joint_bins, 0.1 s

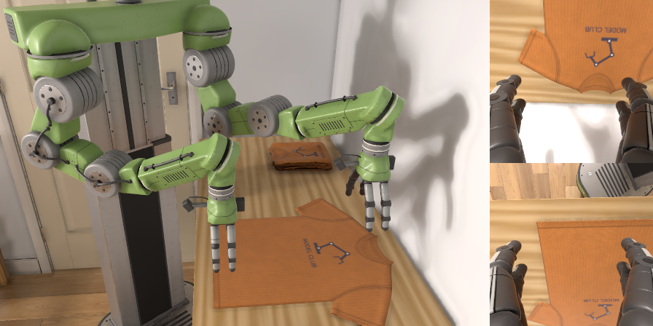R joints -32 -32 90 56 115 154 2, 393 -5 906, 0 0 -100, -81 59 0, 126, tips 18 -74 147, 18 74 147, -18 74 147, -18 -74 147. L joints 8 22 75 17 62 -151 18, 597 275 1001, 0 0 -100, -81 59 0, 126, tips 18 74 147, 18 -74 147, -18 -74 147, -18 74 147. Torso joints 676. Base. Camera 1032 -485 1554, -67 58 -46, 65 76 0

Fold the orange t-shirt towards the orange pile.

128 128 126 130 129 127 129 229 128 132 128 128 124 128 128 124 128 128 132 128 128 127 125 131 126 131 125 228 128 124 128 128 132 128 128 132 128 128 124 128 128 128 128 128
